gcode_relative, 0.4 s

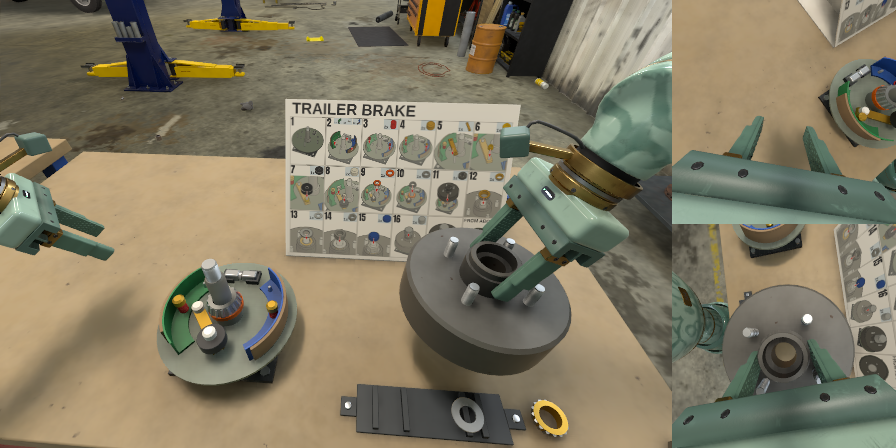R 387 -257 1005, 6 39 -92, 98 -19 -2, 64. L 597 273 954, 25 -44 -86, -88 -47 -1, 56. Base. Head -12 42. Camera 184 -19 1298, 72 -15 -67, -21 -98 0

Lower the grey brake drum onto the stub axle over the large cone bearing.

T1 G91 G1 X25.2 Y85.9 Z33.9 A-0.5 B0.1 C-1.0 S51.4
T2 G91 G1 X0.3 Y0.4 Z0.0
